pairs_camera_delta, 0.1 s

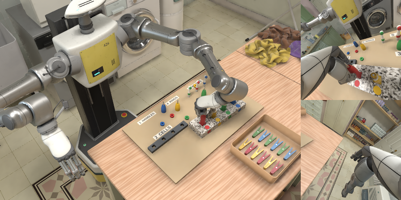R -272 215 953, 6 68 73, 58 58 -58, 104, tips 9 -10 133, 25 112 135, 7 113 135, -11 113 131. L 242 69 1240, 6 68 73, 97 15 -21, 11, tips 15 -31 134, 16 -68 135, 7 -49 68, -11 -46 60. Base. Camera 1076, -6 -68 -73

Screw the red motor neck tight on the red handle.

R: position x=+0 y=-1 z=+0 | L: position x=+0 y=+0 z=+0 rotation rx=+0.1 ry=+0.2 rz=+0.0 grip=-11 thumb thumb_x=+0 thumb_y=+0 thumb_z=-1 index index_x=+0 index_y=+1 index_z=+0 middle middle_x=+0 middle_y=+0 middle_z=+0 ring ring_x=+0 ring_y=+0 ring_z=+0 | base forward=+0 left=+0 turn_left=+0.0
